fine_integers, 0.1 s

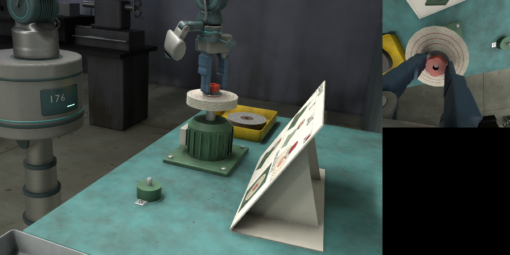R 677 137 219, 1 0 -100, -25 -97 0, 43. Camera 1328 -778 489, -57 75 -33, 78 62 5
67725,13731,21923,-31139,3918,-182,4292

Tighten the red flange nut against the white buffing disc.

67354,13840,21922,-30699,6618,-161,3322
